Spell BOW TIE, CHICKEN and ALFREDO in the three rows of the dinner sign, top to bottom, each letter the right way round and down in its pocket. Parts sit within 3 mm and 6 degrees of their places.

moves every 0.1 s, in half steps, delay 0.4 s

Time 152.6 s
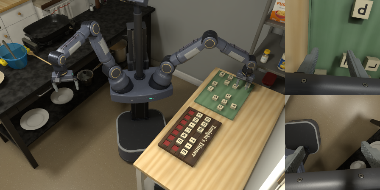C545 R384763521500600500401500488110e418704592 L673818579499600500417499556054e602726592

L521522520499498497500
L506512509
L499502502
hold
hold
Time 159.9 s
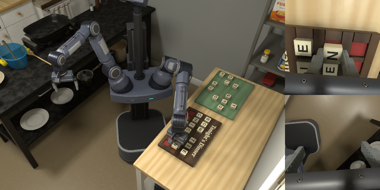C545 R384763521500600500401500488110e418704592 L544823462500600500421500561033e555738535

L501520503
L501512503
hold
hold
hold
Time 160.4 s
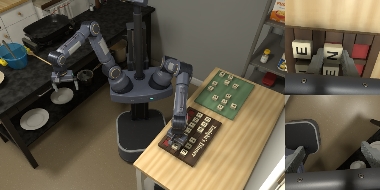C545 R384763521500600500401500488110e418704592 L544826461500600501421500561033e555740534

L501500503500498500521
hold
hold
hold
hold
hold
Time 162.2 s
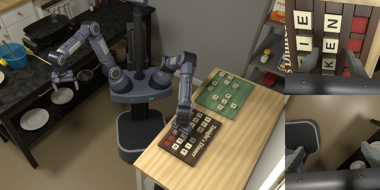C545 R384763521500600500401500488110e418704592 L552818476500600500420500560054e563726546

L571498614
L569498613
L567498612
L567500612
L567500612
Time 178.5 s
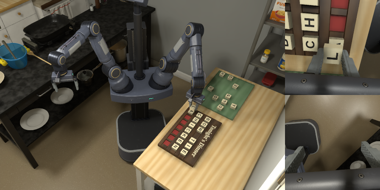C545 R384763521500600500401500488110e418704592 L576817527501600500421500561033e575709587

hold
hold
L501498503
hold
hold
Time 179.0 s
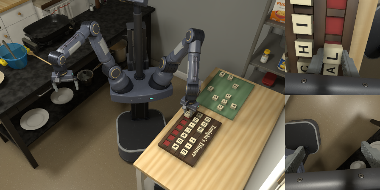C545 R384763521500600500401500488110e418704592 L569823520500600500421500561033e575711578

L502498504
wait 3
L501512503
L501524503500498500500
L502526501
L500520500
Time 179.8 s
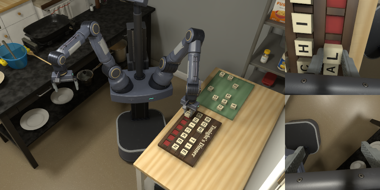C545 R384763521500600500401500488110e418704592 L569823520500600500421500561033e575711578

L499510502
hold
L501500503
hold
L501500503500500500521
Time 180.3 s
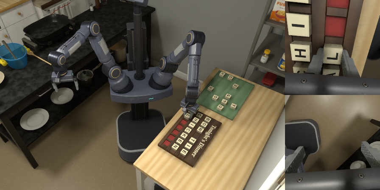C545 R384763521500600500401500488110e418704592 L569828520500600500420500560033e575713574

hold
hold
hold
hold
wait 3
L501478503
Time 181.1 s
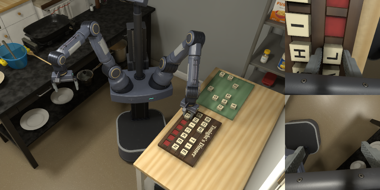C545 R384763521500600500401500488110e418704592 L569828520500600500420500560047e575713574

L510458506500496500500
L540452522500482500500
L573456538500464500500
L597472548500442500500
L611490557500426500500
L614498559500418500500
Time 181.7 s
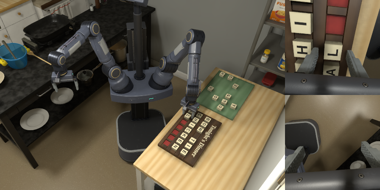C545 R384763521500600500401500488110e418704592 L570824521500600500420500559054e575712578

L612500558500416500500
L614500559500416500500
L611498559500418500500
L611498559501416498500
L603502554501422498500
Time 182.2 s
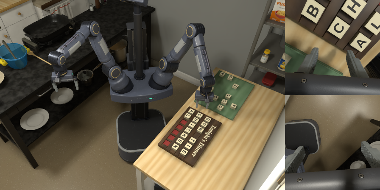C545 R384763521500600500401500488110e418704592 L596818533500600500400500508054e576709590

L588510547500434500500
L572518540500446500500
L548524525501466498500
L525522513499484497500
L507512507499494497500
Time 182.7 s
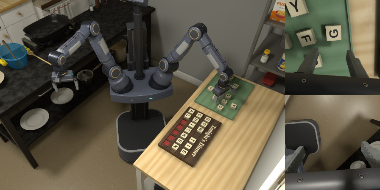C545 R384763521500600500401500488110e418704592 L626818548500600500424500435054e581711589

hold
hold
hold
L500500500
L500502500
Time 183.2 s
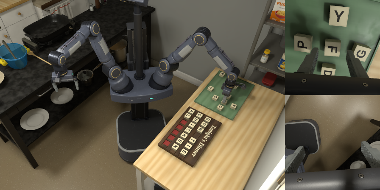C545 R384763521500600500401500488110e418704592 L638823554500600500446500416054e586715585

L499516502
L498530503
L499532502
L499524502
hold
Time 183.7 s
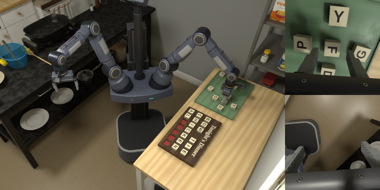C545 R384763521500600500401500488110e418704592 L638825554500600500446500416054e586716584

hold
L499498502
hold
L499500502500500500470
hold
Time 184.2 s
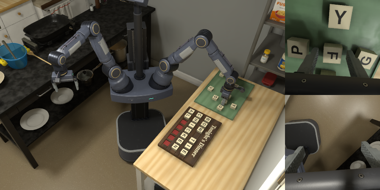C545 R384763521500600500401500488110e418704592 L638830554500600500446500416054e588718582

hold
hold
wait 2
L501494503
L499478502
L494458499500498500500
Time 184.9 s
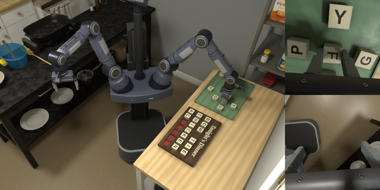C545 R384763521500600500401500488110e418704592 L638830554500600500446500416033e588718582

L470442484499486502500
L441436466499472502500
L414456452502458501500
L396480443502444501500
L391496437500438500500
L389500436500436500500
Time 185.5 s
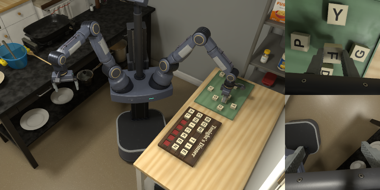C545 R384763521500600500401500488110e418704592 L635822552500600500450500413033e584714585

L391500437499436502500
L391498437499436502500
L388498438499436502500
L388498438499434502500
L394500439500436500500
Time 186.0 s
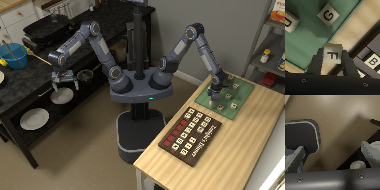C545 R384763521500600500401500488110e418704592 L608817537500600501498501400033e574709587

L399502442500440500500
L411510450497448501500
L431520460497458501500
L458526476499472502500
L479524489499486502500
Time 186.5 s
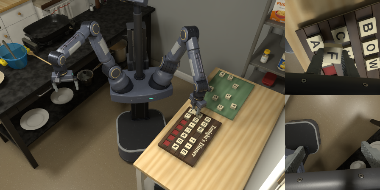C545 R384763521500600500401500488110e418704592 L578817520500600501555500416033e565708578

L495514497
L499504502500498500500
hold
hold
L502510501
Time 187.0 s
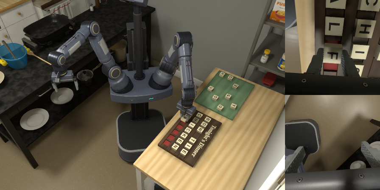C545 R384764521500600500401500488110e418704592 L562822510500600500579500439033e556710567

L501520503
L501524503
L501520503
hold
L501502503
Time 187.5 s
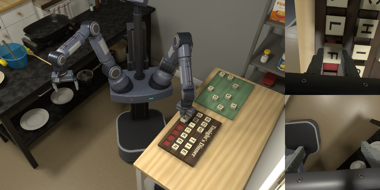C545 R384763521500600500401500488110e418704592 L562824510500600500579500439033e555711565

hold
hold
L502500501500500500521
hold
hold
hold
